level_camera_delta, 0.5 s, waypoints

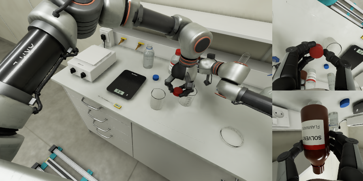R 300 424 599, -36 37 85, -92 0 -39, 65, tips 0 -45 145, 23 37 147, 0 38 147, -23 37 146. L 180 429 392, 0 100 1, -99 0 16, 32, tips 0 22 144, 23 -14 144, 0 -28 147, -23 -15 144. Base. Camera 594, 0 74 67, 100 0 0

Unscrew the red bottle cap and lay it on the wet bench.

R553547570500501500486t500533492i500482496m500481496r500482497 L514611464499534500485t500477491i500508496m500525492r500508497 B500500500
